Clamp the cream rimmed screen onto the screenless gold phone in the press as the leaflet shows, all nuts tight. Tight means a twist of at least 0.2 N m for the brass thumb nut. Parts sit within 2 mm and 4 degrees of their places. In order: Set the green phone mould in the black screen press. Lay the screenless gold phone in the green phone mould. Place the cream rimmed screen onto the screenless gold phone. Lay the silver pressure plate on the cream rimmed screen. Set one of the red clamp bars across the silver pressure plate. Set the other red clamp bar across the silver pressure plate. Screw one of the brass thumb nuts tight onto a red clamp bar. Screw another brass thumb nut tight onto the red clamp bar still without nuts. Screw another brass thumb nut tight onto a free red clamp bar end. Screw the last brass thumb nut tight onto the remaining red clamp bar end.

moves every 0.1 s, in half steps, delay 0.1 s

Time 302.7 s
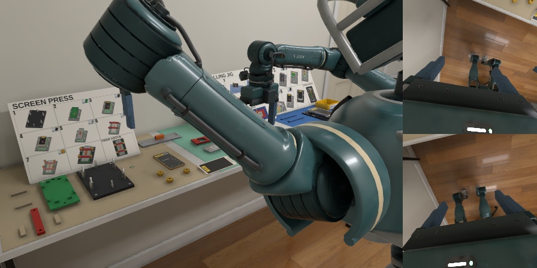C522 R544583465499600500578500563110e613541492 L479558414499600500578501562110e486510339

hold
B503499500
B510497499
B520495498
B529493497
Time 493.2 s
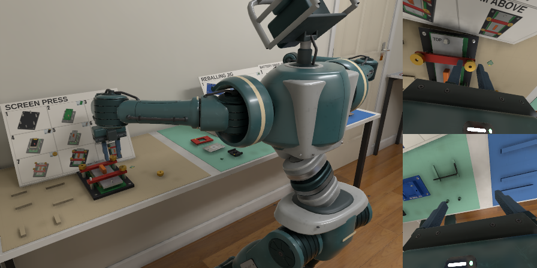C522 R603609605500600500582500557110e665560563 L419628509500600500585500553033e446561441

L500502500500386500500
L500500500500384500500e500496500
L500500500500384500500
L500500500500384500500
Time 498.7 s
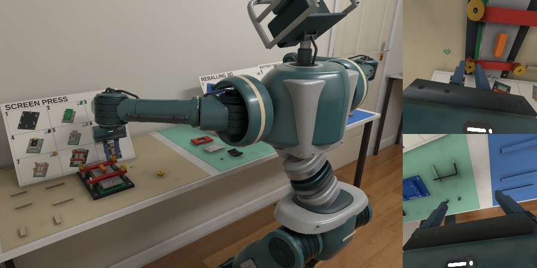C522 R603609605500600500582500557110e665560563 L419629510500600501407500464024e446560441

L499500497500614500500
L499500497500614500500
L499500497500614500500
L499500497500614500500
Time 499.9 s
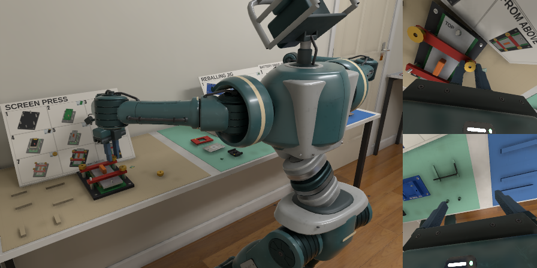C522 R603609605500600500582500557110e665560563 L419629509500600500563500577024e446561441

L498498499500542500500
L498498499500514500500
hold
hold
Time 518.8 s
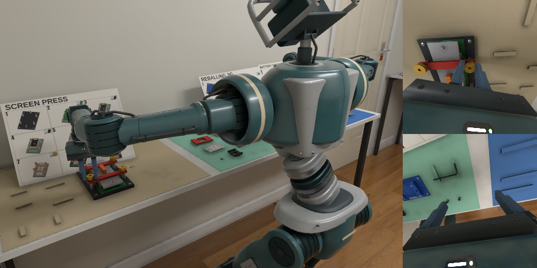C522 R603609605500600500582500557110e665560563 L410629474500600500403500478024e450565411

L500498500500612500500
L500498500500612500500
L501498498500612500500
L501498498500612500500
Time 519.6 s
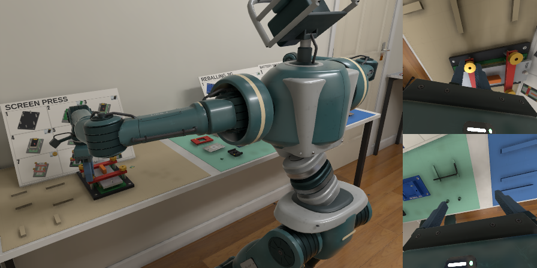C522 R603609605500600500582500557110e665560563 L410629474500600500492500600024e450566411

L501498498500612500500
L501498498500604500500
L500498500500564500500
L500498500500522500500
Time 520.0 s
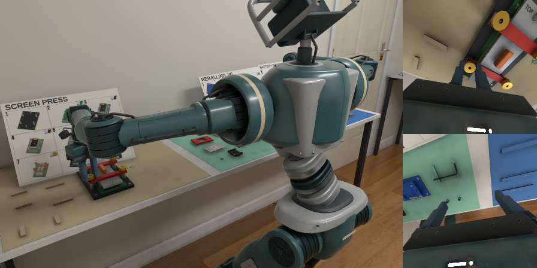C522 R603609605500600500582500557110e665560563 L410629474499600500568500573024e450566411

hold
hold
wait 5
L502498501500500500510
L502498501500500500509
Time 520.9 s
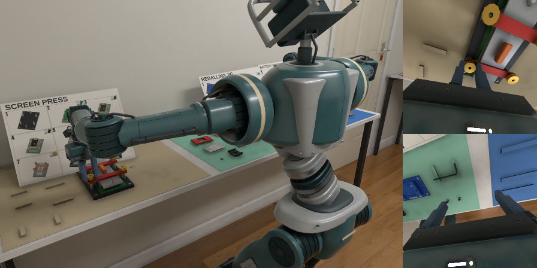C522 R603609605500600500582500557110e665560563 L410629474499600500575500566024e450566411

hold
hold
L501500498500474500500
L501500498500426500500
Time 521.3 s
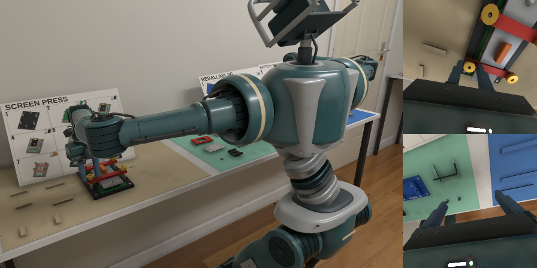C522 R603609605500600500582500557110e665560563 L410629474499600500573500568033e450566411

L500500500500392500500
L500502500500384500500
L500502500500384500500
L500500500500382500500
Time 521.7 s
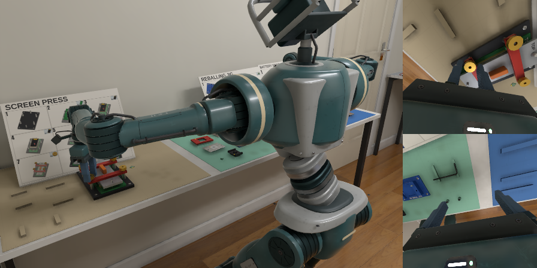C522 R603609605500600500582500557110e665560563 L410629474499600500503500600033e450567411

L500498500501382498500
L500500500501382498500
L500500500498384499500
L500500500498384499500
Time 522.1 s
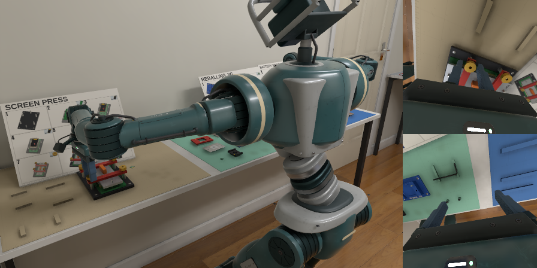C522 R603609605500600500582500557110e665560563 L410629474500600500423500564033e450567411

L500500500500382500500e502496496
L500500500500382500500
L500500500500384500500
L500500500500384500500
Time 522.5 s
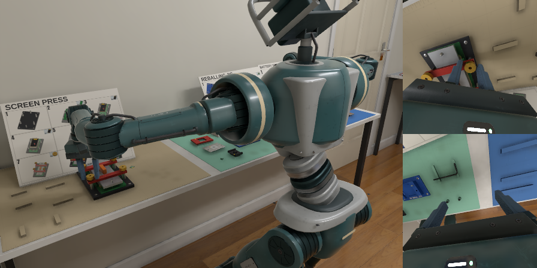C522 R603609605500600500582500557110e665560563 L410629474500600501402501480033e450567411

L500500500499384502500
L500500500500384500500
L500500500500382500500e497492501
L500500500498382499500
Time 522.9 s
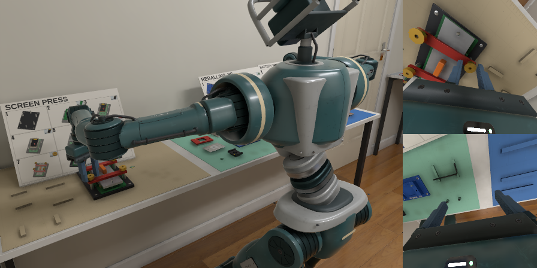C522 R603609605500600500582500557110e665560563 L410629474500600501454501411033e450567411

L499498502500382500500
L500500500500384500500
L500500500500396500500
L500502500500420500500
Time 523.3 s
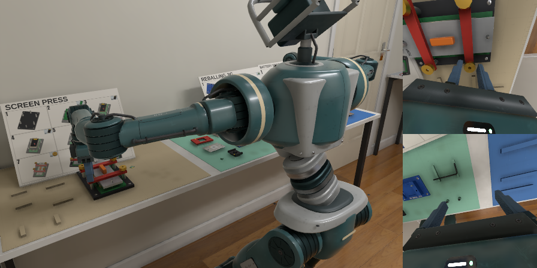C522 R603609605500600500582500557110e665560563 L410629474499600501540501408033e450567411

L500500500500450500487
L500500500500480500500
hold
hold
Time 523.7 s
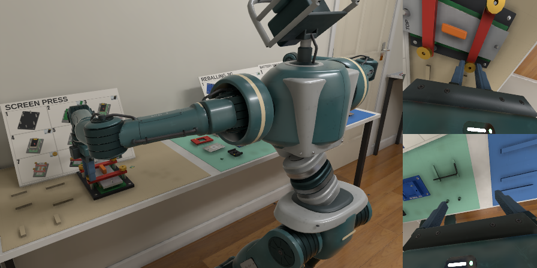C522 R603609605500600500582500557110e665560563 L410629474499600501566501425025e450567411

L500500500500526500500
L500500500500570500494
L500500500500602500500
L500500500500612500500
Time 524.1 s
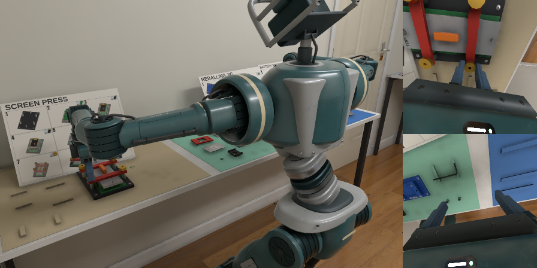C522 R603609605500600500582500557110e665560563 L410629474499600501536501407024e450567411

L500500500500612500500
L500500500500612500500
L500500500500612500500
L500500500500612500500
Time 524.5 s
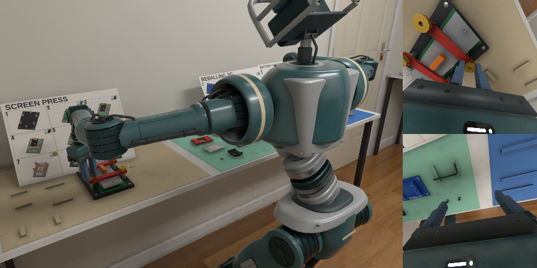C522 R603609605500600500582500557110e665560563 L410629474500600501453501412024e450567411

L502500501500612500500
L502500501500612500500e501494498
L502500501500612500500
L502500501500612500500
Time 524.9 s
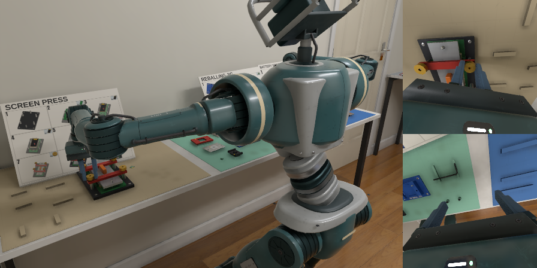C522 R603609605500600500582500557110e665560563 L410629474500600500403500477024e450567411

L502500501500612500500
L502500501502612501500
L502500501502612501500
L502500501500612500500
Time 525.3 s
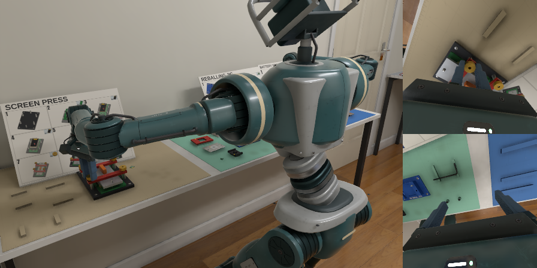C522 R603609605500600500582500557110e665560563 L410629474500600500419500559024e450567411

L502500501500612500500
L502500501500612500500
L503500499500614500500
L503500499500612500500e498490499
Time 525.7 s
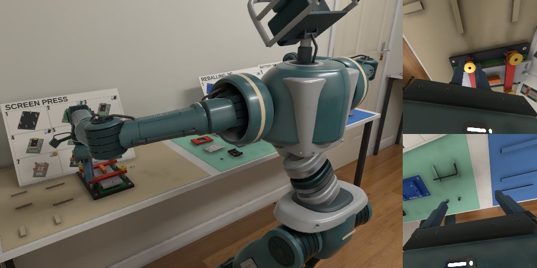C522 R603609605500600500582500557110e665560563 L410629474499600500492500600024e450567411

L503498499500612500500
L503498499500612500500
L503498499500586500500
L503498499500540500500
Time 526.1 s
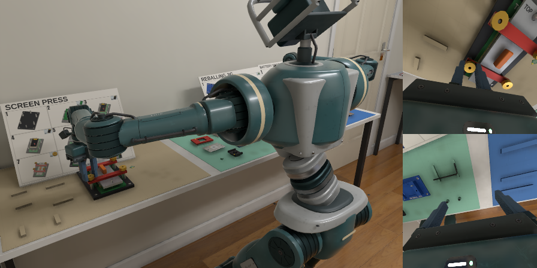C522 R603609605500600500582500557110e665560563 L410629474499600500568500573024e450566411

hold
hold
L503498499500500500510
L503498499500500500509
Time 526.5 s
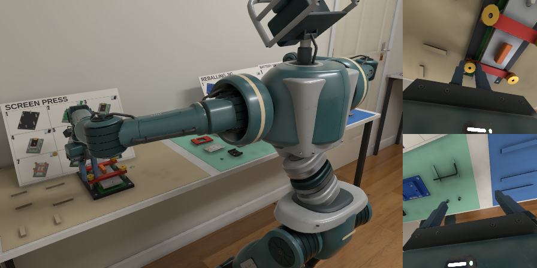C522 R603609605500600500582500557110e665560563 L410629474499600500575500566024e450566411

hold
hold
L498500499500492500500
L500500500500450500500
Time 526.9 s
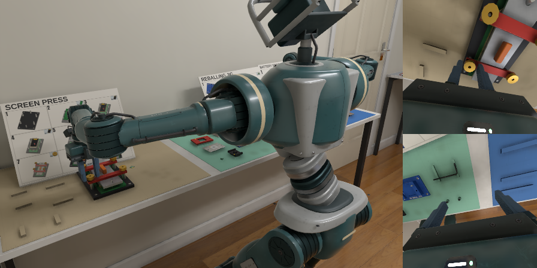C522 R603609605500600500582500557110e665560563 L410629474499600500575500567033e450566411

L500500500500404500500
L500502500500386500500
L500500500500384500500
L500500500501384498500
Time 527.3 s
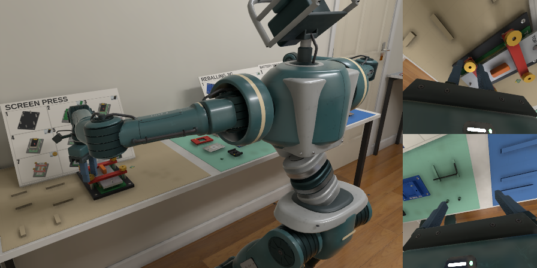C522 R603609605500600500582500557110e665560563 L410629474499600500514500599033e450567411

L500500500501382498500
L500500500500382500500
L500500500500382500500
L500500500500382500500
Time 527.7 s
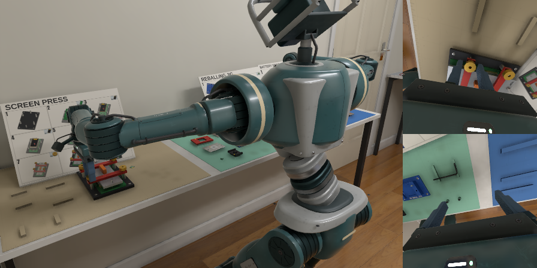C522 R603609605500600500582500557110e665560563 L410629474500600500431500572033e450567411

L500500500498382499500e500496500
L500500500500384500500
L500500500500384500500
L500500500500384500500
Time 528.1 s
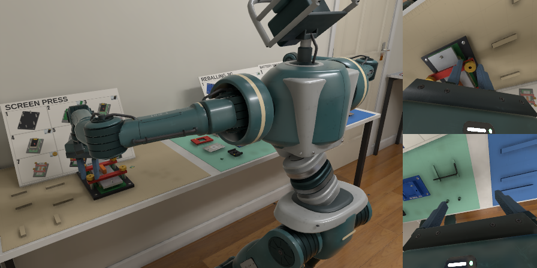C522 R603609605500600500582500557110e665560563 L410629474500600500400500491033e450567411

L500500500500384500500
L500500500500382500500
L500500500500382500500
L500500500500384500500
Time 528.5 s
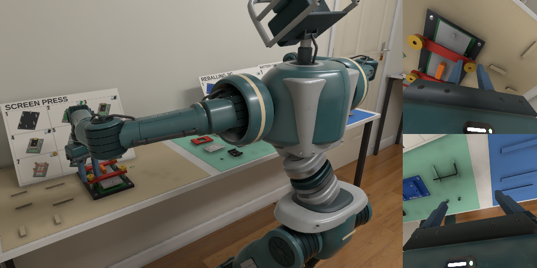C522 R603609605500600500582500557110e665560563 L410629474500600501445500417033e450567411

L500500500500384500500e498492499
L500500500500382500500
L500498500500386500500
L500500500498408499500
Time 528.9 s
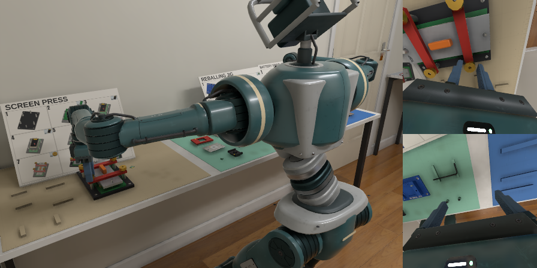C522 R604609605500600500582500557110e665561563 L410629474499600501530501405033e450566411

L500500500500434500487
L500502500500466500500
L500500500500488500500
hold
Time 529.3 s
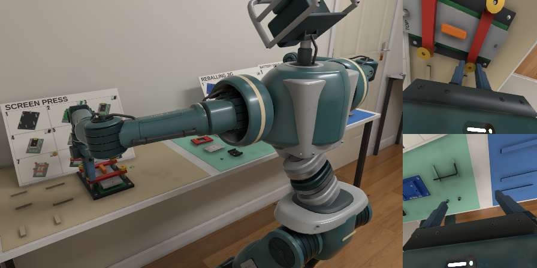C522 R603609605500600500582500557110e665561563 L410629474499600501566501425025e450567411

L500500500500508500500
L500500500500548500494
L500500500500590500500
L500500500500610500500
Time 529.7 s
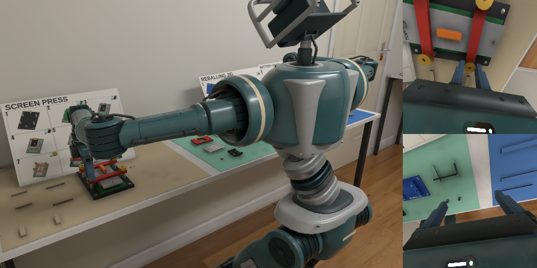C522 R603609605500600500582500557110e665561563 L410629474499600501546501411024e450567411

L500500500500612500500
L500500500500612500500
L500500500500612500500
L502500501500612500500
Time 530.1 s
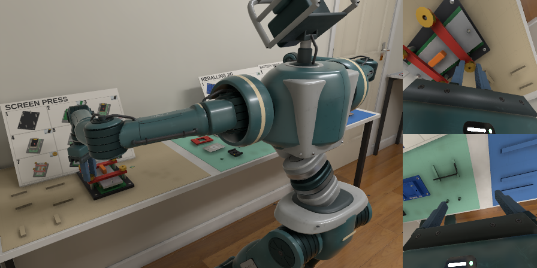C522 R603609605500600500582500557110e665561563 L410629474500600501463501407024e450567411

L502500501500612500500
L502500501500612500500e499494502
L502500501500614500500
L502500501500614500500
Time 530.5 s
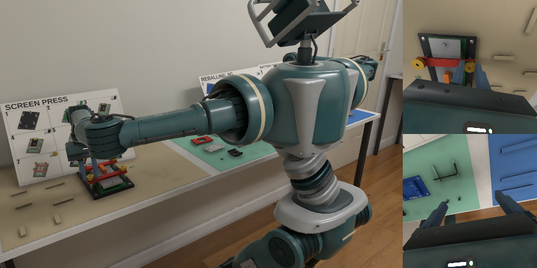C522 R603609605500600500582500557110e665560563 L410629474500600500406500467024e450567411

L502500501500612500500
L502500501500612500500
L502500501500612500500
L502500501500612500500
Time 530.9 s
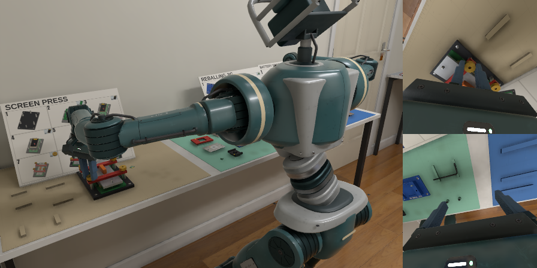C522 R603609605500600500582500557110e665560563 L410629474500600500413500550024e450567411

L502500501500612500500
L502500501500612500500
L503500499500612500500
L503500499500612500500
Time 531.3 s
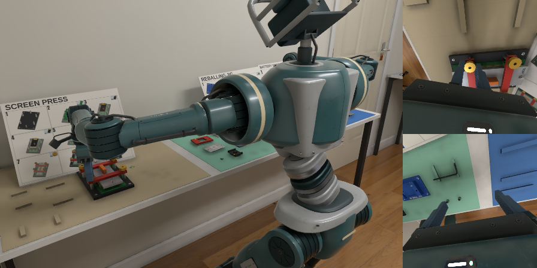C522 R603609605500600500582500557110e665560563 L410629474499600500481500598024e450567411

L503500499501612498500e498490499
L503500499501612498500
L503498499500604500500
L503498499500564500500
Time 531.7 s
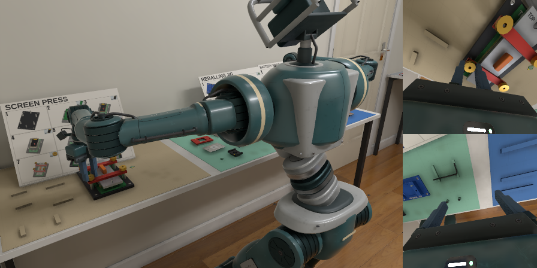C522 R603609605500600500582500557110e665560563 L410629474499600500561500579024e450566411

hold
L503498499500504500500
hold
hold
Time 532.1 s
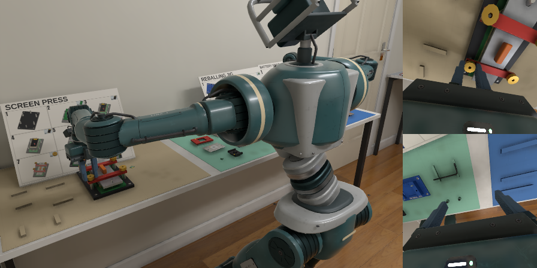C522 R603609605500600500582500557110e665560563 L410629474499600500575500566024e450566411

L503498499500498500510
L503498499500498500509
hold
hold
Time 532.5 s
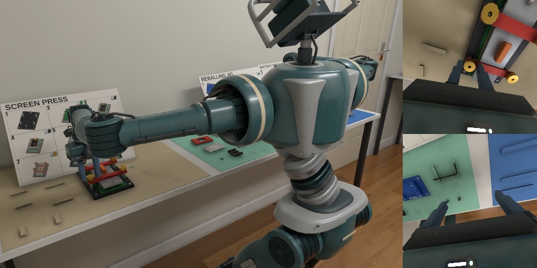C522 R604609605500600500582500557110e665560563 L410629474499600500575500566033e450566411

L498502499500492500500
L500500500500450500500
L500500500500406500500
L500500500500386500500
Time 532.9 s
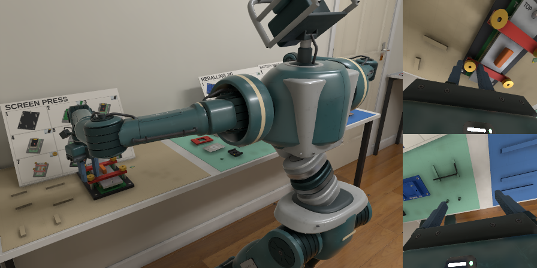C522 R603609605500600500582500557110e665560563 L410629474499600500555500584033e450566411

L500500500501384498500
L500500500501382498500
L500500500498382499500
L500500500498384499500
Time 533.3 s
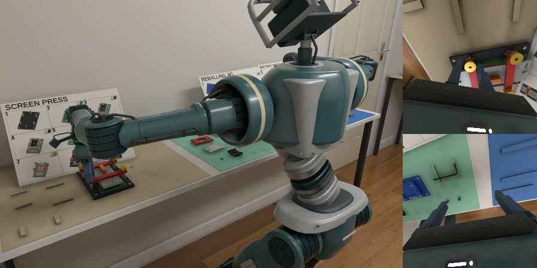C522 R603609605500600500582500557110e665560563 L410629474500600500469500595033e450567411

L500500500500384500500
L500500500500382500500
L500500500500382500500
L500500500500384500500e501496498
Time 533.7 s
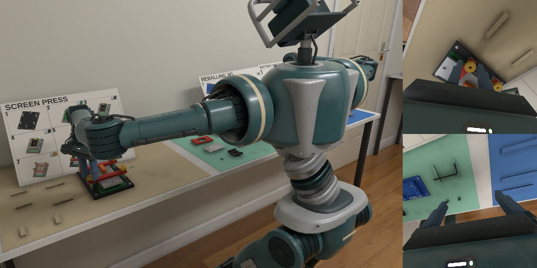C522 R603609605500600500582500557110e665560563 L410629474500600500406500535033e450567411

L500500500500384500500
L500500500500384500500
L500500500500382500500
L500500500500382500500
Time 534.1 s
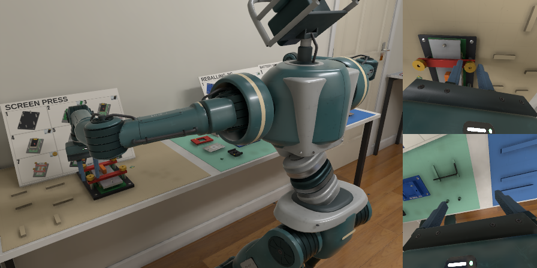C522 R603609605500600500582500557110e665560563 L410629474500600501414501449033e450567411

L500500500498384499500
L500500500498384499500
L500500500500384500500e498492499
L500500500500384500500
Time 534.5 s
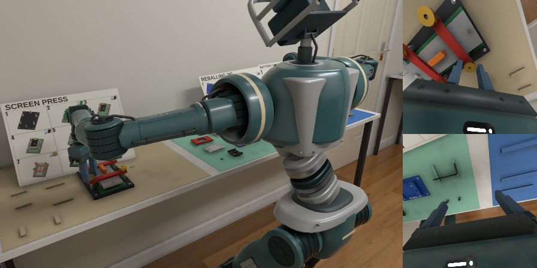C522 R603609605500600500582500557110e665560563 L410629474500600501486501401033e450567411

L500498500500382500500
L500502500498382499500
L500502500498384499500
L500500500500384500500
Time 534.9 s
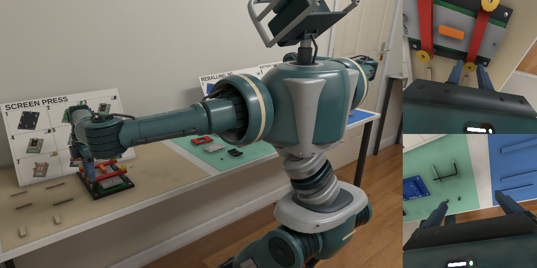C522 R603609605500600500582500557110e665560563 L410629474500600500569501428033e450567411

L500498500500384500500
L500500500500392500500
L500502500500406500500
L500500500500444500500
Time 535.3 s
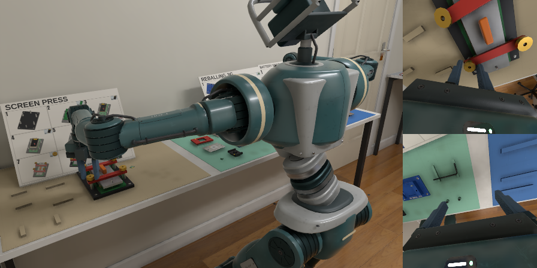C522 R603609605500600500582500557110e665560563 L410629474499600500600501504033e450567411

L500498500500480500500
hold
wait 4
L498500499
hold
